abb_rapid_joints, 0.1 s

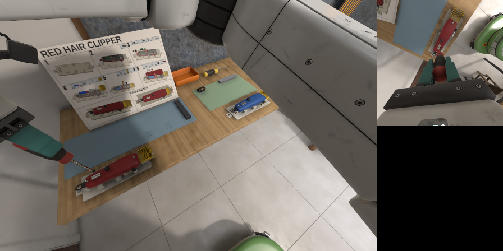R joints 4 101 -81 104 102 -96 -31, 730 350 1089, 0 0 -100, -74 -67 -1, 29. Torso joints 392. Base. Head -28 54. Camera 506 161 1303, 51 -27 -81, -47 -88 0
MoveAbsJ [4.4,100.7,-80.6,104.3,102.5,-96.2,-30.8], vmax, fine, tool0;
g_MoveTo 28.8;
Set_torso [392.2];
Set_base [0.0,0.0,0.0];
Set_head [-28.0,54.4];

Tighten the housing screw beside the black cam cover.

MoveAbsJ [7.7,98.4,-78.0,107.9,101.6,-98.4,-58.0], vmax, fine, tool0;
g_MoveTo 19.2;
Set_torso [393.1];
Set_base [-0.1,0.2,0.0];
